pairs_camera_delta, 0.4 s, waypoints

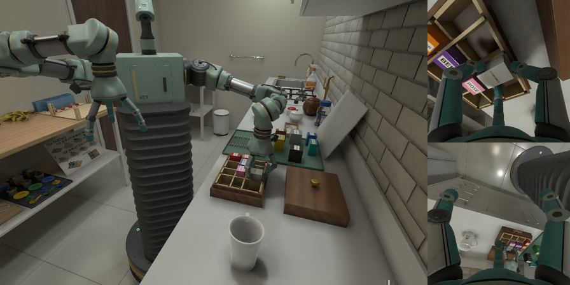R -293 -45 650, -1 90 44, 49 -38 79, 142, tips 0 -82 146, 71 41 146, -71 41 146. L 162 111 819, -3 89 45, 94 17 -28, 50, tips 0 32 146, 28 -17 146, -28 -17 147. Base. Camera 533, 1 -90 -44

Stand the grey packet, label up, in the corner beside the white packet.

R: position x=+0 y=+0 z=+0 grip=-1 thumb thumb_x=+0 thumb_y=+0 thumb_z=+0 index index_x=+0 index_y=+0 index_z=+0 middle middle_x=+0 middle_y=+0 middle_z=+0 | L: position x=+2 y=-15 z=-4 grip=+22 thumb thumb_x=+0 thumb_y=+12 thumb_z=+0 index index_x=+10 index_y=-5 index_z=+0 middle middle_x=-9 middle_y=-5 middle_z=+0 | base forward=+0 left=+0 turn_left=+0.0
